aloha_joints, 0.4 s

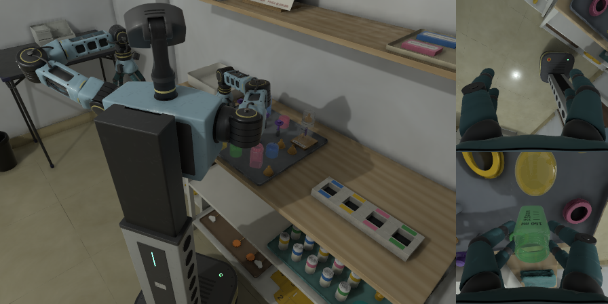R joints 84 -2 -98 47 91 -71 -92, 585 34 87, 10 12 -99, -77 64 0, 46, tips 19 -31 131, 19 31 131, -19 31 131, -19 -31 131. L joints 21 107 -3 129 -65 95 -54, 330 342 289, 0 0 -100, 0 -100 0, 112, tips 19 66 131, 19 -66 131, -19 -66 131, -19 66 131. Torso joints 722. Base. Camera -639 -441 893, 73 27 -62, 34 -94 0
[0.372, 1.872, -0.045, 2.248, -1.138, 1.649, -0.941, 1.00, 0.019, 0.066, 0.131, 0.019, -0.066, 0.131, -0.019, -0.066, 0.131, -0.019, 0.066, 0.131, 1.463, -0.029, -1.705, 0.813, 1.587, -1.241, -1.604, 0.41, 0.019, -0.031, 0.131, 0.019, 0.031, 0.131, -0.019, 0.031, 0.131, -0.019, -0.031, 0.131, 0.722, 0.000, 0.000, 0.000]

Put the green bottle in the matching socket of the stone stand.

[0.368, 1.873, -0.039, 2.249, -1.137, 1.650, -0.938, 1.00, 0.019, 0.066, 0.131, 0.019, -0.066, 0.131, -0.019, -0.066, 0.131, -0.019, 0.066, 0.131, 1.625, 0.157, -1.657, 1.124, 1.614, -1.364, -1.349, 0.28, 0.019, -0.015, 0.127, 0.019, 0.006, 0.123, -0.019, 0.006, 0.123, -0.019, -0.007, 0.124, 0.721, 0.000, 0.000, 0.000]
